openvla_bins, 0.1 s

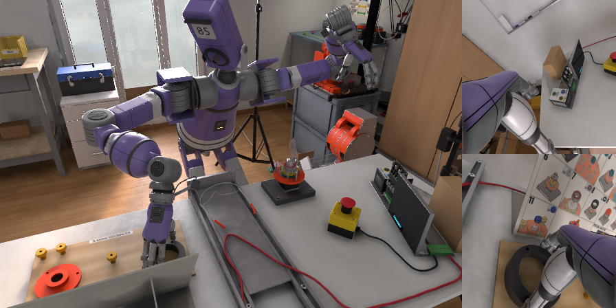R -172 263 854, 1 87 50, -16 49 -86, 96, tips 15 -15 121, 21 108 123, 4 108 124, -12 108 121. L 430 -251 1130, 1 86 50, -69 -36 63, 96, tips 15 12 123, 21 -106 124, 4 -106 125, -13 -107 122. Base. Camera 688, -1 -87 -50

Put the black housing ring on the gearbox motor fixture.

128 128 128 128 128 128 230 128 129 128 128 128 128 128 125 128 128 125 128 128 128 128 128 128 128 255 128 128 128 128 128 128 128 128 128 128 128 128 128 128 128
